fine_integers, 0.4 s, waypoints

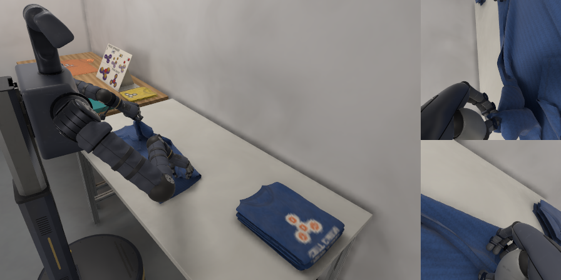R 473 -129 19, 4 -1 -100, 94 -35 4, 35, tips 15 23 124, 21 72 125, 4 74 125, -12 71 122, -28 72 109. L 428 289 132, 48 39 -79, -63 77 0, 0, tips 17 -44 122, 22 -57 125, 8 -53 123, -10 -43 56, -22 -42 51. Base. Camera -37 -1074 876, 49 70 -52, 83 -55 5
47258,-12879,1927,25530,17734,331,3456,1515,2335,12417,2078,7220,12539,412,7363,12497,-1239,7054,12186,-2793,7240,10937,42808,28947,13189,-8446,23542,2853,0,1735,-4415,12216,2231,-5731,12543,787,-5274,12332,-994,-4324,5608,-2194,-4199,5127,0,0,0

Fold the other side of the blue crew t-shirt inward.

47220,-12887,1934,25541,17744,295,1086,1599,4070,11985,2077,6211,12352,414,6772,12400,-1238,6647,12183,-2792,6897,10936,42797,28961,13200,-8447,23540,2853,0,1914,-6988,10848,1993,-3988,11795,534,-4119,11713,-1022,-4271,5564,-2137,-4125,5149,42,1,-9
